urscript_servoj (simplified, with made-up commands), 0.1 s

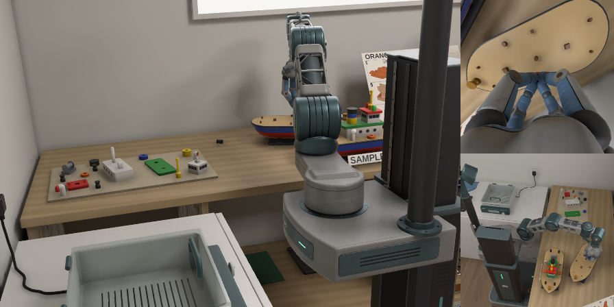R joints 99 7 44 49 4 87 -21, -104 -640 130, 0 0 -100, 2 -100 0, 5, tips 0 -12 159, 13 0 159, 0 13 159, -11 0 158. Torso joints 576. Base. Camera 548 1013 557, -22 -92 -32, -97 25 -4
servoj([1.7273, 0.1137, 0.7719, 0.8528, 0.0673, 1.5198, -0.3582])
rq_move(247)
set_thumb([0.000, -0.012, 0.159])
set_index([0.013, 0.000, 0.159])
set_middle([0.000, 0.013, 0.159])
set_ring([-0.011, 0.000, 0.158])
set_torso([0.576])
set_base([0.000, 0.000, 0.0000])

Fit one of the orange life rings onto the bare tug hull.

servoj([1.7489, 0.1611, 0.8500, 0.7470, -0.0002, 1.5436, -0.3048])
rq_move(255)
set_thumb([0.000, -0.001, 0.154])
set_index([0.000, 0.000, 0.151])
set_middle([0.000, -0.001, 0.152])
set_ring([0.001, 0.000, 0.152])
set_base([0.000, 0.000, -0.0001])
